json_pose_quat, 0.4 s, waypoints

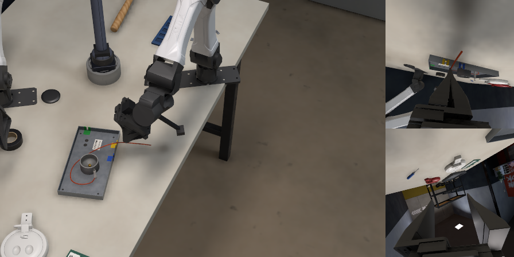R 351 -302 131, 91 8 -41, -3 99 14, 75. L 303 35 43, -13 -69 -72, 98 -18 0, 0. Camera 1402 -29 1358, -64 14 -76, 18 98 3
{"right": {"position": [0.351, -0.302, 0.131], "rotation": [0.540, 0.026, 0.838, 0.067], "gripper": 0.075}, "left": {"position": [0.303, 0.035, 0.043], "rotation": [0.240, 0.711, 0.594, -0.291], "gripper": 0.000}}

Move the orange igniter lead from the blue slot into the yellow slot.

{"left": {"position": [0.293, 0.035, 0.031], "rotation": [0.247, 0.683, 0.627, -0.282]}}
